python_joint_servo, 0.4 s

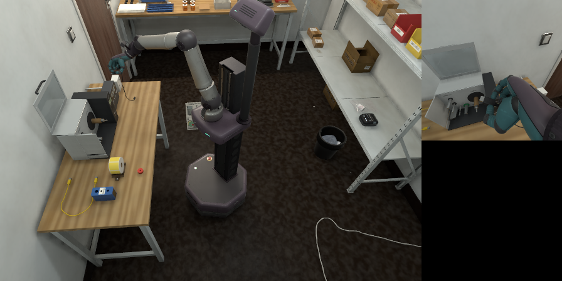R joints 63 21 -9 88 60 47 -26, 396 -468 1214, 59 29 -75, 43 -90 -1, 6, tips 18 30 106, 19 58 108, 7 44 67, -10 41 59, -21 41 54. Torso joints 734. Base. Camera 745 831 2115, -40 -49 -77, -77 63 0
arm.servo_j([1.103, 0.369, -0.163, 1.540, 1.050, 0.822, -0.447])
arm.gripper.move(0.006)
arm.move_thumb(0.018, 0.030, 0.106)
arm.move_index(0.019, 0.058, 0.108)
arm.move_middle(0.007, 0.044, 0.067)
arm.move_ring(-0.010, 0.041, 0.059)
arm.move_little(-0.021, 0.041, 0.054)
torso.move(0.734)
base.move(0.000, 0.000, 0.000)

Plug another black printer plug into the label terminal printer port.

arm.servo_j([0.722, 0.211, -0.432, 1.540, 0.479, 0.513, 0.522])
arm.gripper.move(0.000)
arm.move_thumb(0.018, 0.032, 0.105)
arm.move_index(0.019, 0.054, 0.106)
arm.move_middle(0.007, 0.044, 0.063)
arm.move_ring(-0.010, 0.043, 0.057)
arm.move_little(-0.021, 0.042, 0.052)
